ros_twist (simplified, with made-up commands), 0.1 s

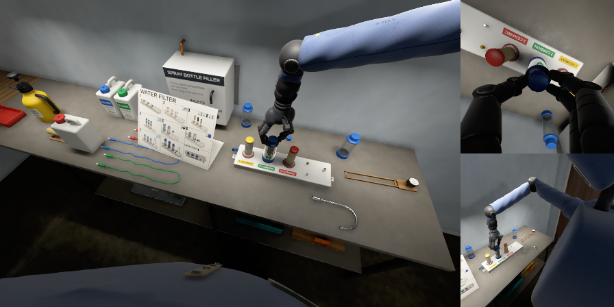R 727 0 182, 0 1 -100, -36 93 1, 33, tips 0 -26 176, 15 29 178, -15 29 179. Base. Camera 130 17 825, 58 17 -80, 28 -96 0

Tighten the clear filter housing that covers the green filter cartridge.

twist: {linear: {x: -0.008, y: 0.005, z: 0.004}, angular: {x: 0.00, y: 0.02, z: -1.00}}
gripper: {position: 0.018}
thumb: {thumb_x: 0.000, thumb_y: 0.000, thumb_z: 0.000}
index: {index_x: 0.000, index_y: 0.000, index_z: 0.000}
middle: {middle_x: 0.000, middle_y: 0.000, middle_z: 0.000}
cmd_vel: {linear: {x: 0.000, y: 0.000}, angular: {z: 0.00}}
